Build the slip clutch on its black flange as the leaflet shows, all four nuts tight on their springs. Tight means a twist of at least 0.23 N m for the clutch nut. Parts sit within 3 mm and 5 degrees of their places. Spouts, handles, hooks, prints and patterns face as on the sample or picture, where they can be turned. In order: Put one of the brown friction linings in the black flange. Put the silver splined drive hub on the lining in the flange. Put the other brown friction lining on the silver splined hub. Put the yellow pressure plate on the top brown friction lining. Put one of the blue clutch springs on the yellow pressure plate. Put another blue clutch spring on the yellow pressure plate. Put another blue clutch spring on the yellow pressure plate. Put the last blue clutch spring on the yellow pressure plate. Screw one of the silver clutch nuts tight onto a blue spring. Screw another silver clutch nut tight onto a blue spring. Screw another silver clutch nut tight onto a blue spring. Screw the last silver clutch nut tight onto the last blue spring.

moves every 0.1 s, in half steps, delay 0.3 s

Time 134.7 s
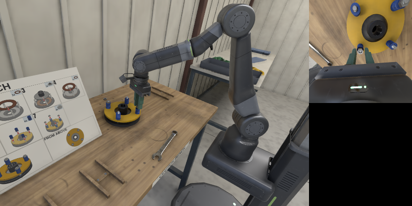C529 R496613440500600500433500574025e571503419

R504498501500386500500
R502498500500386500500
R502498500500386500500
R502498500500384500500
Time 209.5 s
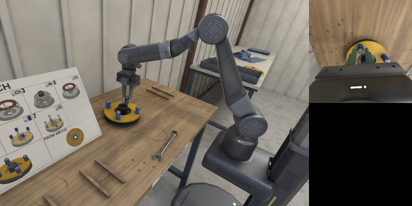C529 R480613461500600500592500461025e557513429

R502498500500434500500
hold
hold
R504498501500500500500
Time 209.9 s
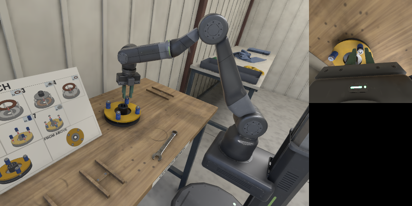C529 R480613461500600500587500549025e557513429

hold
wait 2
R502498500500548500500
R502498500500598500500
R502498500500614500500
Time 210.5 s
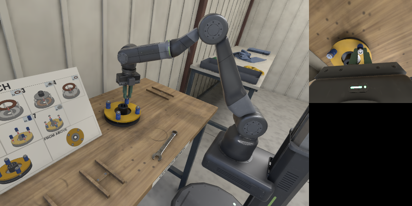C529 R480613461500600500585500552016e557513429

R502498500500614500500
R502498500500614502500
R502498500500614500500
R502498500500614500500
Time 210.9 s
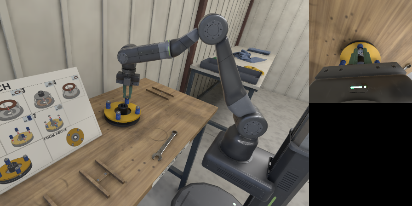C529 R480613461500600500599500486016e557513429

R502498500500614500500
R502498500500614500500
R502498500502614500500
R502498500500614500500
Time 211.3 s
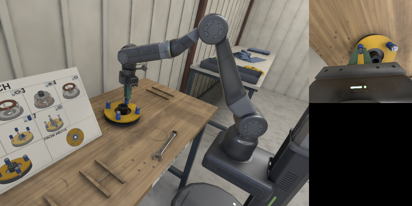C529 R480613461500600500553500415016e557513429

R502498500500616500500
R502498500502616500500
R502498500500614500500
R502498500500614500500
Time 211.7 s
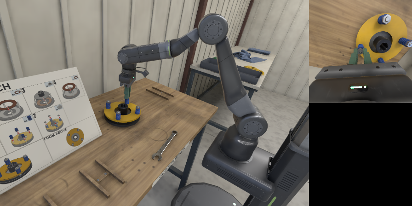C529 R480613461500600500469500405016e557513429

R502498500500614500500
R502498500500614500500
R502498500502614500500
R502498500502614500500
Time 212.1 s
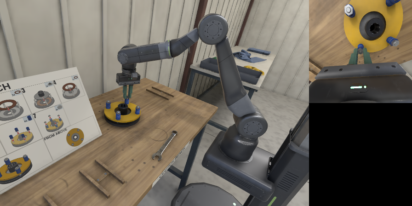C529 R480613461500600500412500453016e557513429

R504498501500614500500
R504498501500616500500
R504498501500616500500
R504498501500614500500
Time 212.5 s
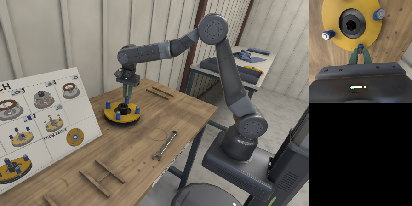C529 R480613461500600500411500547016e557513429

R504498501500606500510
R504498501500566500509
hold
hold
